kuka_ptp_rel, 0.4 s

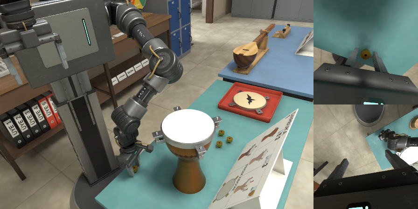R joints 136 25 -95 129 -73 41 -161, 360 -143 545, 0 0 -100, 0 100 0, 110. L joints 71 -1 -125 88 -55 -18 25, 386 39 24, 0 0 -100, 44 -90 0, 44. Torso joints 802. Base. Camera 989 -205 780, -69 45 -57, 60 79 -10

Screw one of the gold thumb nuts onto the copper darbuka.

L: PTP_REL {A1 0.00, A2 -0.03, A3 0.04, A4 -0.09, A5 -0.04, A6 0.09, A7 0.02}
L: GRIP(20.7)
